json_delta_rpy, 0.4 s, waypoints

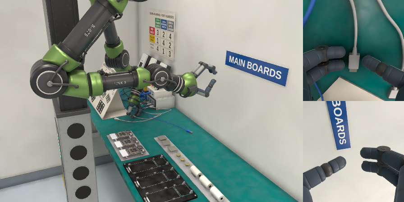R 388 -230 1263, 98 -4 20, -20 1 98, 21, tips 0 -20 129, 12 18 131, -12 19 131. L 311 466 803, 0 1 -100, -83 -56 0, 24, tips 0 21 129, 12 -20 130, -12 -20 131. Base. Camera -212 -1031 1557, 37 85 -38, 92 -39 0

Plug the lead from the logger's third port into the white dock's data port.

{"right": {"position": {"x": 0.0, "y": -0.7, "z": -0.1}, "rotation": {"roll": 0.0, "pitch": 0.5, "yaw": 0.2}, "thumb": {"thumb_x": 0.0, "thumb_y": -0.6, "thumb_z": -0.2}, "index": {"index_x": 0.0, "index_y": 0.0, "index_z": -0.1}, "middle": {"middle_x": 0.0, "middle_y": 0.3, "middle_z": -0.1}}, "left": {"position": {"x": -2.4, "y": 1.7, "z": -3.6}, "rotation": {"roll": 0.0, "pitch": 0.0, "yaw": 1.1}, "thumb": {"thumb_x": 0.0, "thumb_y": 0.0, "thumb_z": -0.1}, "index": {"index_x": 0.0, "index_y": 0.2, "index_z": -0.1}, "middle": {"middle_x": 0.0, "middle_y": -0.1, "middle_z": -0.1}}, "base": {"forward": 0.0, "left": -0.4, "turn_left": 0.0}}
